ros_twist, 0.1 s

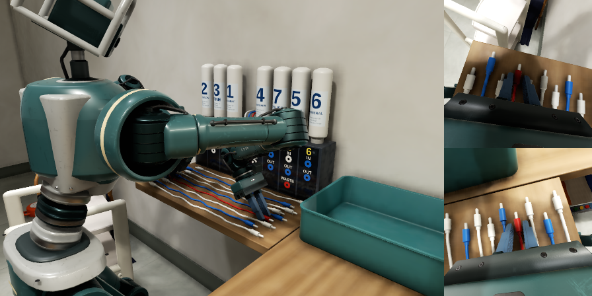R 426 -234 796, -1 -60 -80, -100 0 1, 20. L 430 234 796, 0 60 -80, 100 0 -1, 21. Base. Camera -285 -740 1273, 69 66 -29, 69 -73 -1

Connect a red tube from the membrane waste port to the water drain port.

right_twist: {linear: {x: -0.001, y: -0.003, z: 0.000}, angular: {x: -0.03, y: -0.01, z: -0.01}}
right_gripper: {position: 0.000}
left_twist: {linear: {x: 0.000, y: 0.000, z: 0.000}, angular: {x: 0.00, y: 0.00, z: 0.00}}
left_gripper: {position: 0.000}
cmd_vel: {linear: {x: 0.000, y: 0.000}, angular: {z: 0.00}}
